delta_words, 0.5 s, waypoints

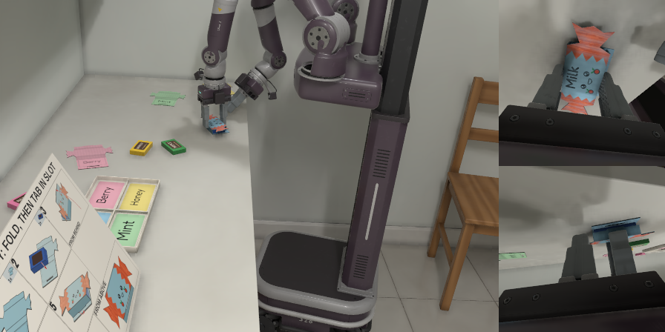R -22 668 1705, -64 70 -32, 44 -1 -90, 0. L -67 686 1619, 4 100 2, 89 -4 45, 50. Base. Camera 712, 3 46 89, 100 -7 0

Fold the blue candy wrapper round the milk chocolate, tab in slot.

R right 0 L right 6 down 7 away 4 tipaway 1 tipright 1 close 3 B500500500
